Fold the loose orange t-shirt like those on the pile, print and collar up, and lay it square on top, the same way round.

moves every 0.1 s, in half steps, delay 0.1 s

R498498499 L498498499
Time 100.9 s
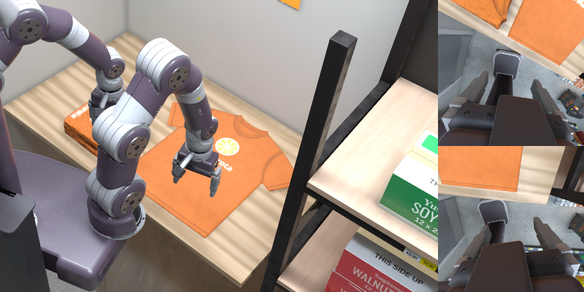C547 R513816503501600500593500462094e489698481 L454807542500600500593500462094e413701516

B500501498
B502503492
B504506485
B506509477
R496498501 L496500501 B507513469
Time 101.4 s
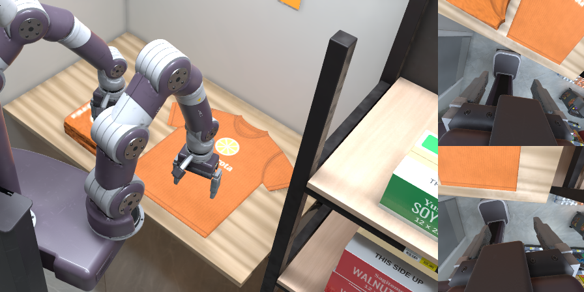C547 R513816502500600500591500459094e489698481 L455807542500600500591500459094e413701517

B509516460
B511518453
B514520447
B515523441
B516525436
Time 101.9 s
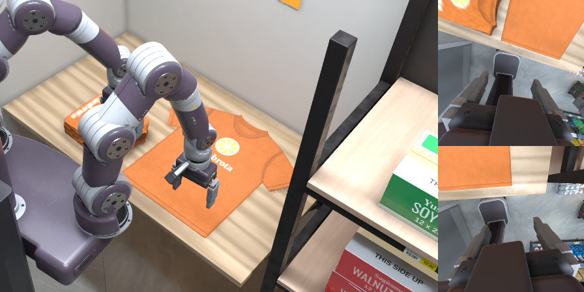C547 R512816495501600500585500447094e485698478 L461807544500600500585500447094e416701525

B518527429
B520529425
B520530421
B521531418
B522532417
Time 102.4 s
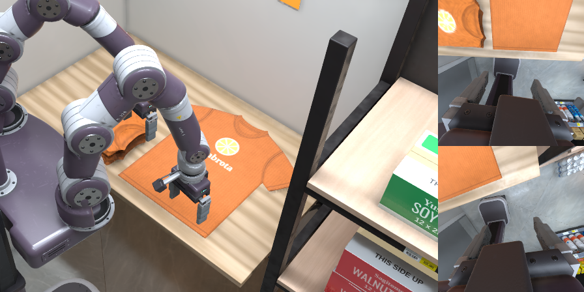C547 R508816484501600500566500425094e478698475 L473807545500600500566500425094e423701538

B522533415
B523533413
B522532414
B522533415
B522533415
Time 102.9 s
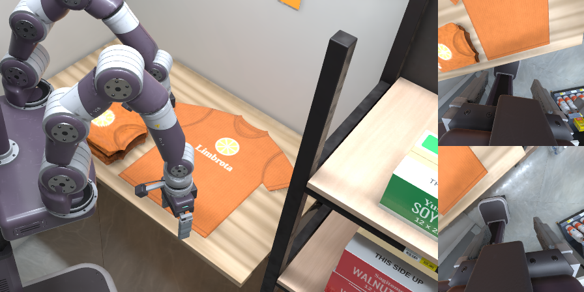C547 R501816474501600500543500410094e469698473 L484807542500600500543500410094e436701551

B522531418
B521530420
B520529423
B518527429
B517526433
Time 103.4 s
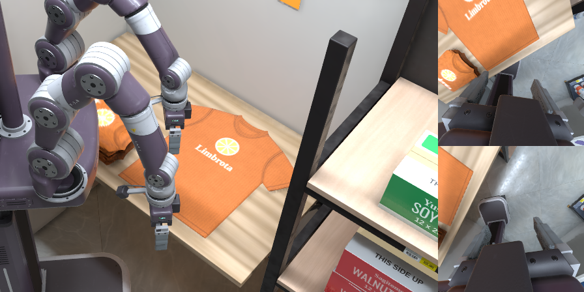C547 R490816466500600500512500401094e460698475 L496807536500600500512500401094e452701558

B515524439
B514522445
B512519452
B510516458
B508513465
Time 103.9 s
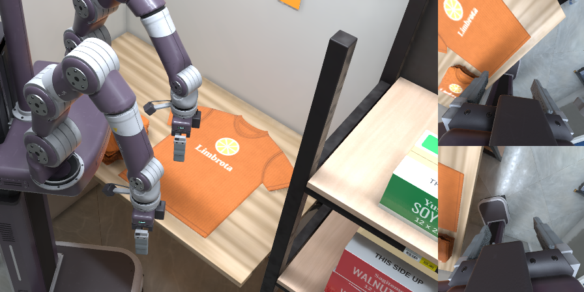C547 R482816462500600500491500400094e454698477 L502807530500600500491500400094e464701561

B506510474
B504507482
B503504489
hold
hold
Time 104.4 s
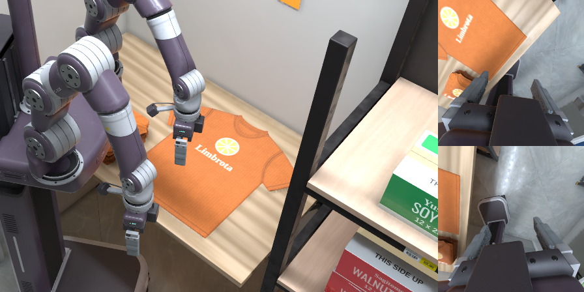C547 R479816461500600499484500401094e452698479 L504807527500600500484500401094e469701561

hold
hold
hold
R501498511500494500500 L506502510500494500500
R506500518500488500497 L514504518500488500497
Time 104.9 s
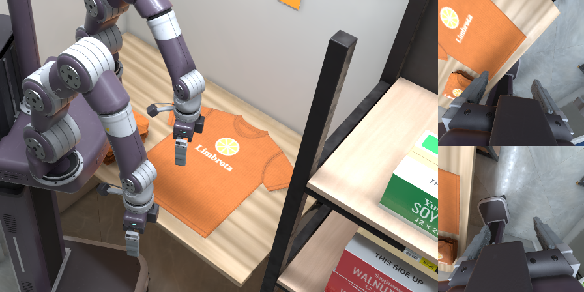C547 R479816461500600500484500401094e452698479 L504807527500600500484500401094e469701561

R508502523500486500500 L520506524500486500500
R508504525500486500500 L522508527500486500496
R509504527500484500500 L525510530500484500500
R511504530500482500496 L527510532500484500497
R513506535500482500500 L531512537500482500500
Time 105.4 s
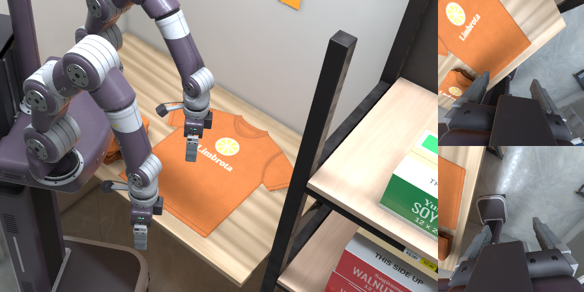C547 R481817467500600499498499400087e454698481 L510809533500600500498500400087e472702563

R516508540500482500497 L536514543501480498497
R521512545502480499500 L544516551501480498500
R525516552502478499497 L549520559501478498497
R528518559500476500500 L555522566501476498500
R531520562500476500496 L560524570502476499496
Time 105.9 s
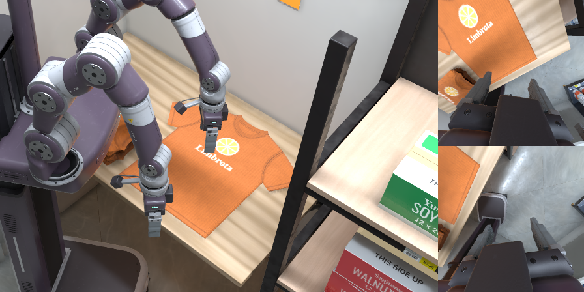C547 R487821478500600499516500401081e460700485 L521814545500600500516500401081e480705567

R532524565502476499500 L563526575502476499500
R534526567502476499497 L564528577503474497497
R532528567501474498500 L564530577503474497500
R532530567501474498497 L564532577503476497497
R532530565502476499500 L563532575501476496500
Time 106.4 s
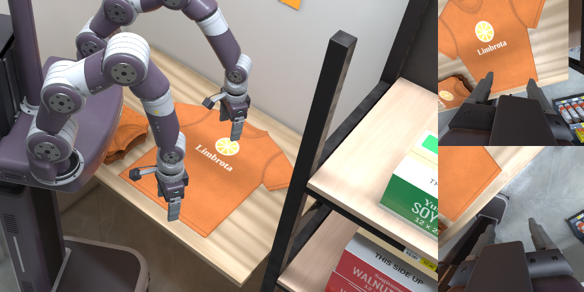C547 R496827493500600499536499407074e470706495 L537821563500600501536501407074e492712575

R533532561502478499497 L561534572501476496497
R530534558502478499500 L558536569503478497500
R527534553502478501497 L554536562503480497497
R525534546502482501500 L546536554503482497500
R521534539501484498500 L540536546501484496500
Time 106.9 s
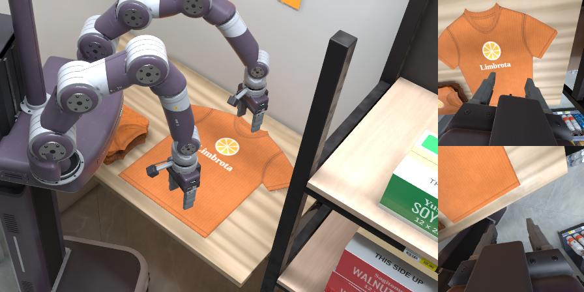C547 R505836510499600499556500417065e479714505 L554831582501600502556501417065e504723584

R518534534501484498500 L533538538501484496500
R515536531502486499500 L530540535501486498500
R513540528502486499500 L529544532502486499500
R514542526501486498496 L527546530502488499496
R512542524500488500500 L526548528501488496500
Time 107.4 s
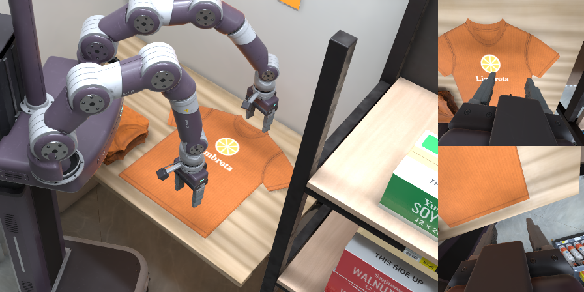C547 R510847519500600499567500425065e485724512 L563843592501600503567501425065e512735590

R512544524500490500500 L526550528501488496500
R511546522502490499500 L524554527501488498500
R511548522502488499500 L522556525501490498500
R509550519501490498500 L519558522501490496500
R508552517501490498496 L518558517503492497496
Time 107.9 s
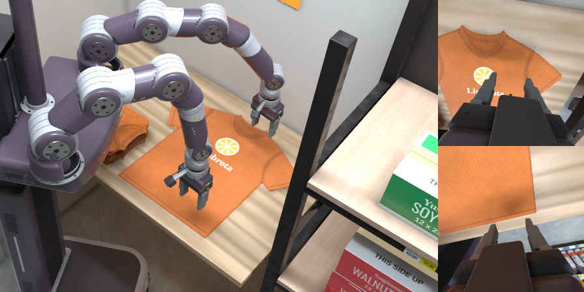C547 R514859525500600500574500433061e491736517 L570857600502600503574500433061e517751594

R507554514500492500500 L514562516502492499500
R505556512500492500500 L513562514501492498500
R504558509501494498500 L511566511501494498500
R502554507501494498500 L509562506501494498500
R499532502 L503540503
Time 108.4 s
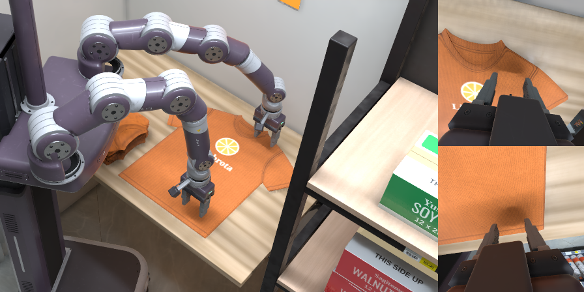C547 R516873529500600499578500437057e495750521 L574872604502600504578501438057e519770597

R498510499
hold
hold
L497498497
hold
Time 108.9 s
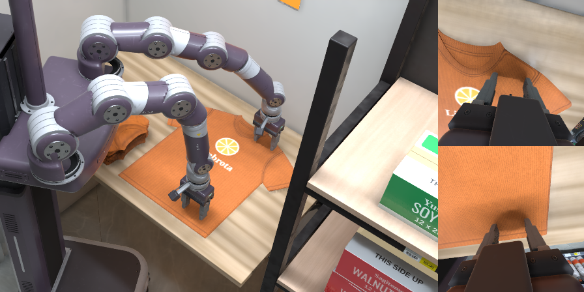C547 R516877529500600499579500439057e495755522 L574877604503600504579500439057e519777597

L497498497
R499496498 L495496495
hold
hold
hold
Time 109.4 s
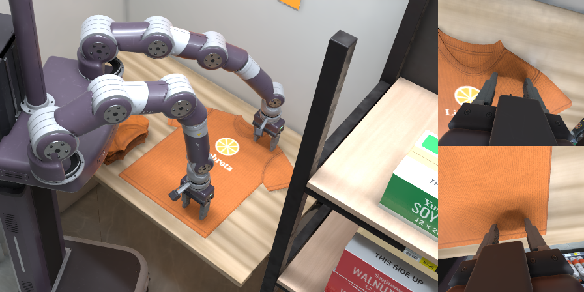C547 R516877529500600499579499439057e495754522 L574877604503600504579500439057e519776597

hold
R499504498 L498502499
R497510497 L498508499
R496512499 L498512499
R498512499 L496510499
R498512499 L496510499
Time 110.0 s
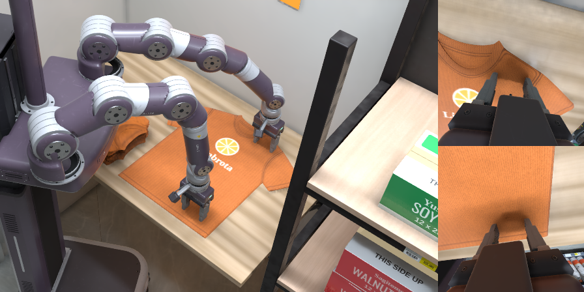C547 R516879529500600499579500439057e496756522 L574879604503600504579500439057e518778597

R499512498 L497510497
R499512498502500501497 L499510498
R497514497 L499510498501500498497
R496516499500500500500 L496510499
hold
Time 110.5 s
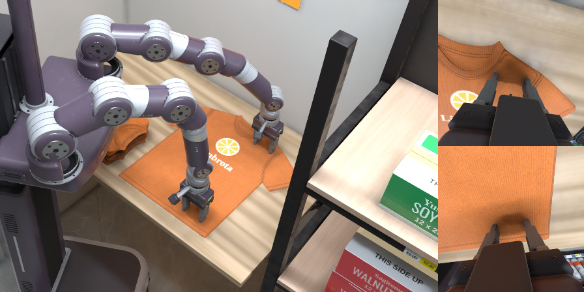C547 R516881529501600500579500439054e496758522 L574881604504600504579499439054e518782597

hold
hold
hold
L498510499500500500503
hold
L496510499
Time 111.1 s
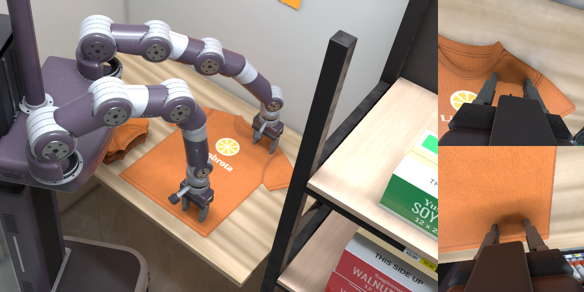C547 R516881529501600500579499439054e496758522 L574881604504600504579500439057e518782597

L496510499500500500497
R497512497500500500497 L496510499500500500495
R497508497 L496508499
R496506499499500502494 L496508499500500500495
hold
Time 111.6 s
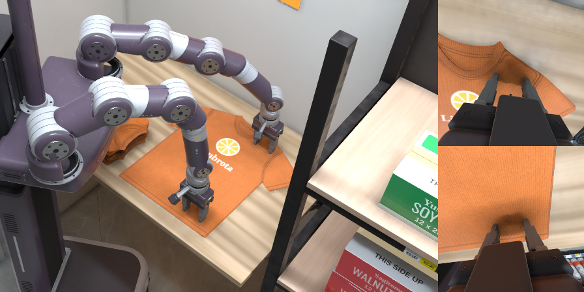C547 R516881529501600500579499439047e496758522 L574881604503600504579500439047e518782597

hold
hold
R496506499500500500495 L496506499500500500495
hold
hold
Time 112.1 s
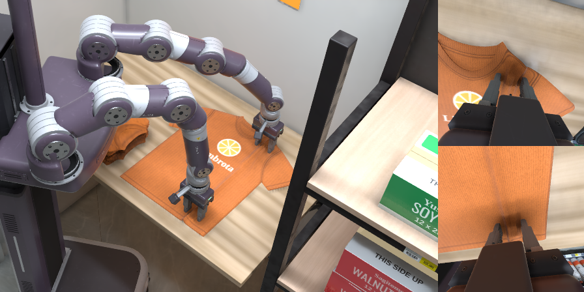C547 R516881529500600500579499439042e496758522 L574881604503600504579500439043e518781597

hold
R497506497500500500495 L496508499500500500495
hold
hold
hold
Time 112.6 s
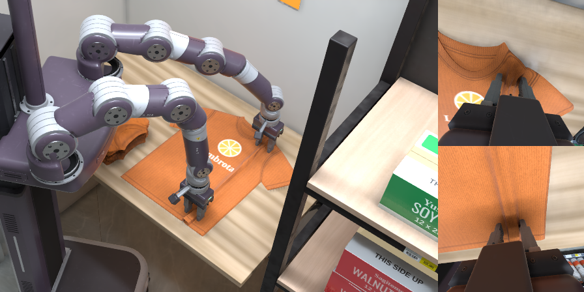C547 R516881529501600500579499439037e496758522 L574881604503600504579500439038e518781597

R496506499499500502495 L496506499500500500495
hold
R497506497500500500500 L496508499500500500497
hold
R496506499500500500496 L496506499500500500497
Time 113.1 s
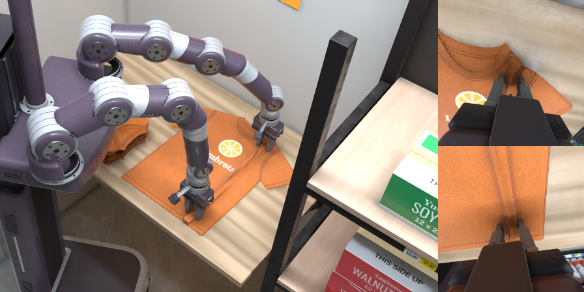C547 R516881529501600500579499439032e496758522 L574881604503600504579500439031e518782597

hold
R497506497500500500497
hold
R496506499499500502497 L496506499500500500495
hold
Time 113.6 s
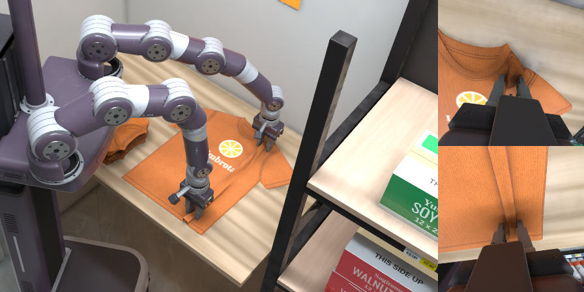C547 R516881529501600500579499439024e496758522 L574881604503600503579500439023e518782597

hold
hold
R497506497500500500495 L496506499502500501495
hold
hold
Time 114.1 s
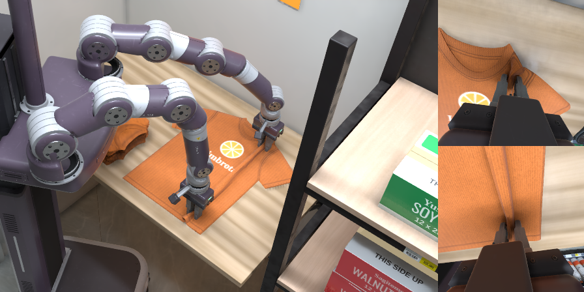C547 R516881529500600500579500439019e496758522 L574881604503600504579500439019e518782597

hold
R497506497500500500495 L496506499500500500495
hold
hold
hold
R496506499500500500493 L496506499500500500493
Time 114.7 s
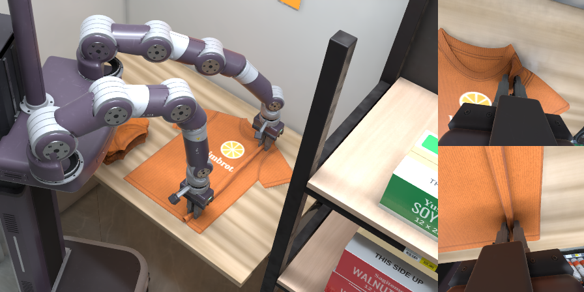C547 R516881529501600500579499439014e496758522 L574881604503600504579500439014e518782597

R496506499500500500493 L496506499500500500493
hold
hold
hold
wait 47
R496494499 L496496499502500499500
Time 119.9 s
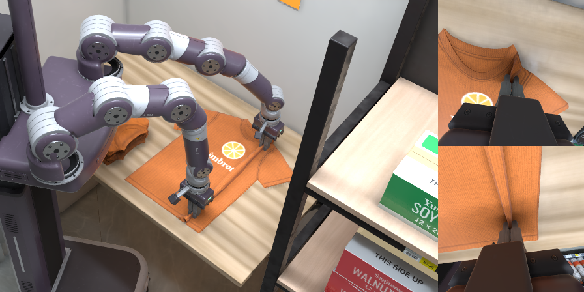C547 R516881529501600500579499439006e496758522 L574881604503600504579500439006e518782597

R496484499 L494484500
R496474501 L493474502
R491468502 L493466504501500498500
R491466504 L491464504
R491468504 L491462504
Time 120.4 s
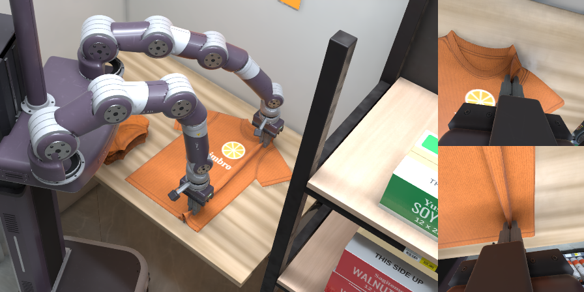C547 R516877529501600500579499439005e495753522 L574878605504600505579500439005e519774597

R490466506 L490462506
R487462509 L487460509502500501500
R482458512 L482458512
R477456515 L477454515
R475456516 L473452517
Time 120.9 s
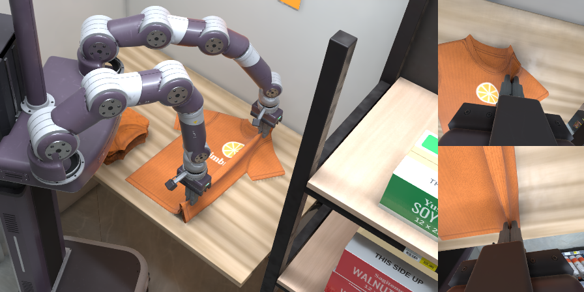C547 R513867532501600500579499439005e492744523 L571867607504600505579500438005e518762598

R473456517 L470452519
R470456519499500502500 L470456519
R470458521 L470456521
R472462521 L472460521
R472464519 L472462519
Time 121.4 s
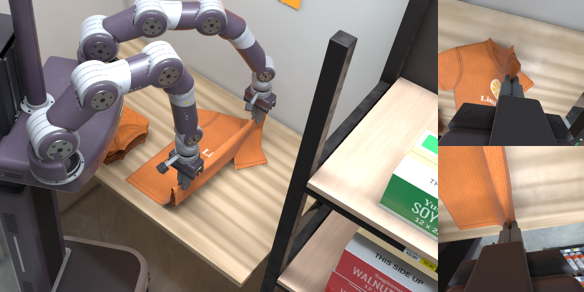C547 R506855537500600500579499439005e485733527 L564856612505600505579500438005e514748601

R473468517 L473468517
R473470517 L473470517
R473472517 L473470517
R474474518 L473470517
R473476517 L474474518
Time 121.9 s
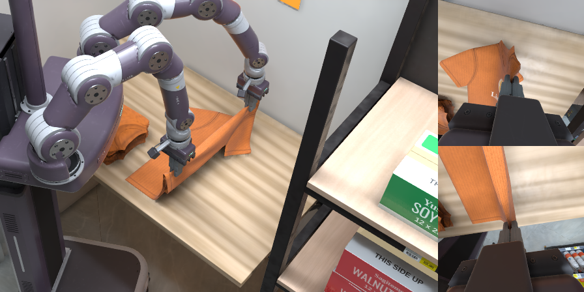C547 R499847542500600500579500439005e478725530 L557848617505600505579500438005e510738605

R472476519 L472474519
R472476519 L472476519
R473478517 L473478517
R473480517 L473480517
R473482517 L472480519
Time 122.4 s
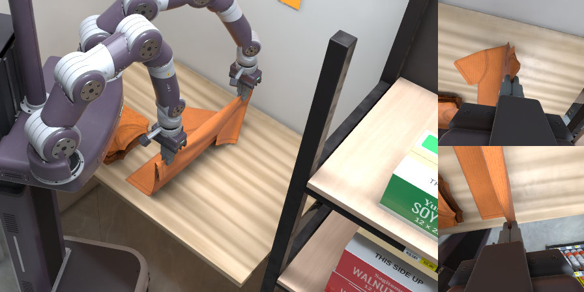C547 R493841548500600500579500439005e472720532 L551842623504600505579500438005e506731608

R472484519 L472482519
R473486517 L473484517
R482492512 L480490511
hold
hold
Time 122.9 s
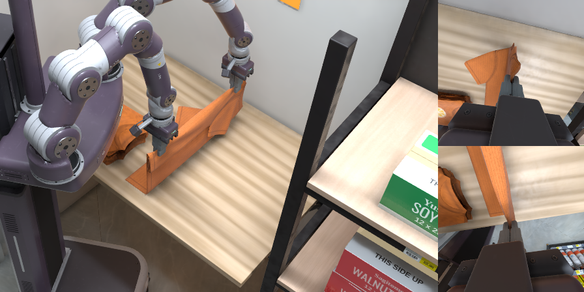C547 R486838552500600500579500439005e467717534 L544838627504600505579500438005e501726610

R499498498
hold
hold
hold
hold
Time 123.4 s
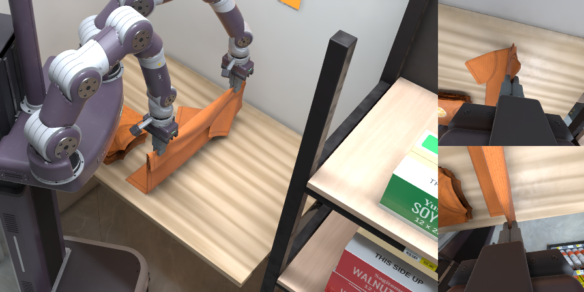C547 R486838552500600500579500439005e467717534 L544838627504600505579500438005e501726610

hold
hold
hold
hold
hold
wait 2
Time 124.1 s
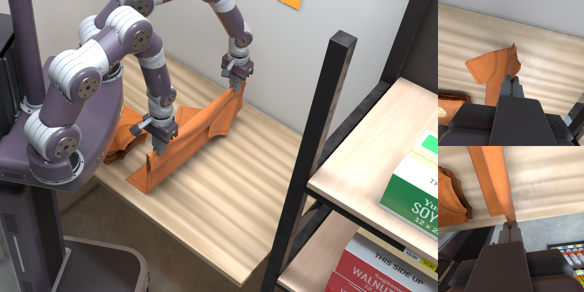C547 R486838552500600500579500439005e467717534 L544838627504600505579500439005e502726610

hold
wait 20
R505504491 L506502491501500498500
R512508485 L514506485503500495500
R517510484 L517510482505500495500
R519512482 L517512482505500495500
